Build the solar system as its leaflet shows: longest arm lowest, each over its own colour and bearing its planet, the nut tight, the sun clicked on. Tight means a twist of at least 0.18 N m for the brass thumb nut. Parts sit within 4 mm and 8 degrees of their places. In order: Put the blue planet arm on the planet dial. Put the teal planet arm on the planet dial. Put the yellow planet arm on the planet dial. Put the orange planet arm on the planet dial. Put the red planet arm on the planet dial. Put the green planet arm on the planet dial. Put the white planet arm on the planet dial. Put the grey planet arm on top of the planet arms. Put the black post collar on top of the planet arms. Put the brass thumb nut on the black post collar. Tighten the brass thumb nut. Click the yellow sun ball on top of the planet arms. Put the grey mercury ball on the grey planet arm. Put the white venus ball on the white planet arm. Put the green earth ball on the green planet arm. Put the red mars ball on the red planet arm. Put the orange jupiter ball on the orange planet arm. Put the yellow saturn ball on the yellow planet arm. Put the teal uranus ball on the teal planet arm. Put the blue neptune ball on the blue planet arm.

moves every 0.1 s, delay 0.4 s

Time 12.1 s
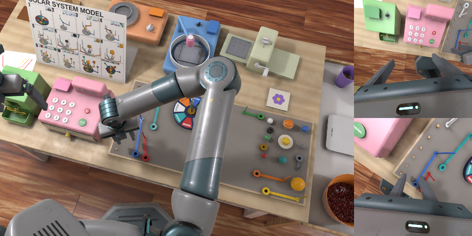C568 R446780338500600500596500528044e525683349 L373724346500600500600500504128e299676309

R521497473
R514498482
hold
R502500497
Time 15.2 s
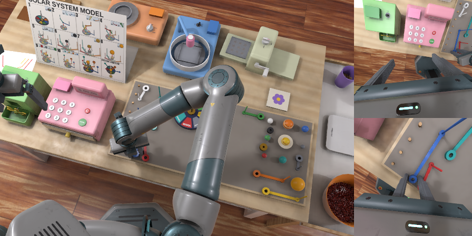C568 R453795328500600500596500528034e528694349 L373724346500600500600500504128e300677309

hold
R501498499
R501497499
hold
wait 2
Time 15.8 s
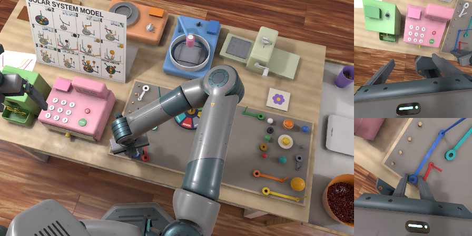C568 R453795328500600500596500528034e529694349 L373724346500600500600500504128e300677309

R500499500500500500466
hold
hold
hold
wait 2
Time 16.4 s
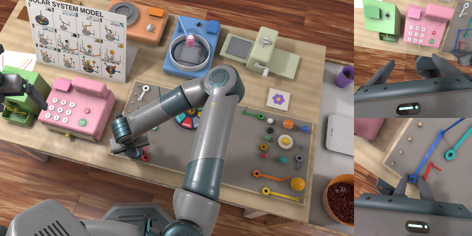C568 R454794328500600500596500528034e529694349 L373724346500600500600500504128e300677309

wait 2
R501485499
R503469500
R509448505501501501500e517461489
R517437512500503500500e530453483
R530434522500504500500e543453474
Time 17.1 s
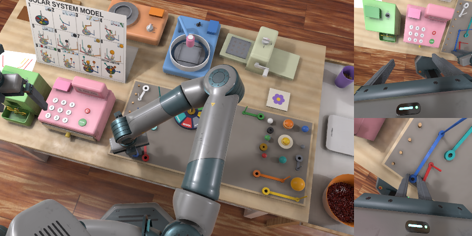C568 R453794328500600500596500528026e529694349 L373724346500600500600500504128e300677309

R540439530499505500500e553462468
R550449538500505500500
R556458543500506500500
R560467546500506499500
